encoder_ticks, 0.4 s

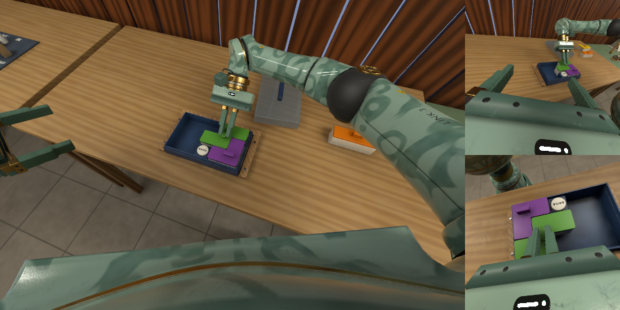R joints 79 5 -85 47 -106 121 -156, 460 -9 62, -64 29 -71, 41 91 1, 11. L joints -24 48 39 126 133 -67 144, 391 328 211, 60 -75 -28, -78 -63 0, 110. Torso joints 311. Base. Camera 141 -5 509, 47 -4 -88, -8 -100 0
2948,2108,1077,2587,837,3425,276,11,1776,2591,2490,3482,3560,1289,3691,110,311,0,0,2048

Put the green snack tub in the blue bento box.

2947,2109,1079,2587,839,3424,272,22,1776,2591,2490,3482,3560,1289,3691,110,311,0,0,2048
